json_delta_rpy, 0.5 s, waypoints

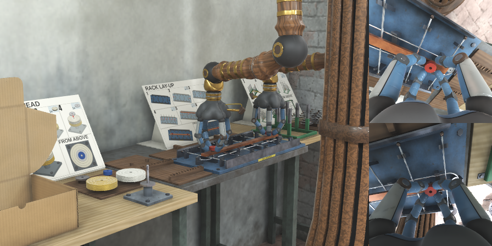R 522 -70 866, 0 0 -100, -62 -78 0, 23, tips 0 -21 177, 22 -1 177, 2 22 178, -21 1 177. L 404 291 869, 0 0 -100, -100 1 0, 40, tips 0 30 179, 30 0 178, 0 -30 179, -30 0 179. Base. Camera -1326 1398 1353, 85 -48 -19, -49 -87 0

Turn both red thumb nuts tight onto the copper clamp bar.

{"right": {"position": {"x": 0.3, "y": -0.3, "z": 0.4}, "rotation": {"roll": -0.1, "pitch": 0.1, "yaw": -14.3}, "grip": 0.04, "thumb": {"thumb_x": 1.0, "thumb_y": 16.0, "thumb_z": -9.8}, "index": {"index_x": -24.0, "index_y": 10.0, "index_z": -15.0}, "middle": {"middle_x": -8.7, "middle_y": -25.0, "middle_z": -16.0}, "ring": {"ring_x": 24.0, "ring_y": -9.0, "ring_z": -15.0}}, "left": {"position": {"x": -0.6, "y": 0.3, "z": 0.2}, "rotation": {"roll": 0.2, "pitch": 0.5, "yaw": -2.7}, "grip": 0.15, "thumb": {"thumb_x": 0.0, "thumb_y": -4.3, "thumb_z": 0.0}, "index": {"index_x": -4.2, "index_y": 0.0, "index_z": 0.0}, "middle": {"middle_x": 0.0, "middle_y": 5.0, "middle_z": 0.0}, "ring": {"ring_x": 5.3, "ring_y": 0.0, "ring_z": 0.0}}, "base": {"forward": -0.1, "left": 0.0, "turn_left": 0.0}}
